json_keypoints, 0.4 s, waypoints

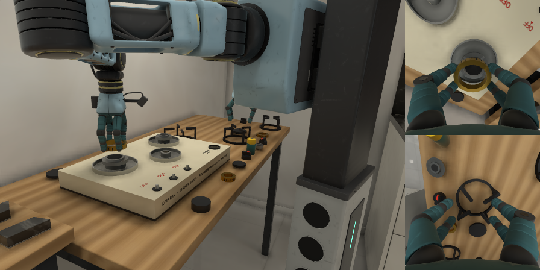R 387 -301 104, 0 1 -100, 89 45 1, 65, tips 19 -41 131, 19 40 131, -19 40 131, -19 -40 131. L 371 298 126, 0 0 -100, -76 65 0, 51, tips 20 33 130, 19 -34 131, -19 -34 131, -19 34 131. Base. Camera -288 666 361, 65 -71 -28, -73 -68 3
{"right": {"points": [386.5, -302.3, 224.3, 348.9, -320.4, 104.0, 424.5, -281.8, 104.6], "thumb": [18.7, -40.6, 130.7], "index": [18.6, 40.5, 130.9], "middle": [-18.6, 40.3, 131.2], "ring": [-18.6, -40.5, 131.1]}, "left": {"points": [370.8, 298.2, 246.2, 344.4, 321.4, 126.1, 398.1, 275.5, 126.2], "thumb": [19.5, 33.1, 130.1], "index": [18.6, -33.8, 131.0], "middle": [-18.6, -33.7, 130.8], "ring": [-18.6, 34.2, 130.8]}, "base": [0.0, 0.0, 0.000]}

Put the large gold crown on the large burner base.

{"right": {"points": [360.7, -444.8, 199.6, 323.0, -464.3, 79.5, 398.5, -424.9, 79.6], "thumb": [18.7, -40.9, 130.7], "index": [18.6, 40.8, 131.0], "middle": [-18.6, 41.0, 131.2], "ring": [-18.6, -41.1, 131.0]}, "left": {"points": [371.4, 298.2, 246.7, 350.1, 316.4, 126.7, 392.5, 280.2, 126.7], "thumb": [18.5, 16.1, 127.1], "index": [19.6, -4.8, 123.0], "middle": [-17.6, -5.7, 123.8], "ring": [-17.6, 6.2, 123.8]}, "base": [0.0, -0.1, 0.000]}
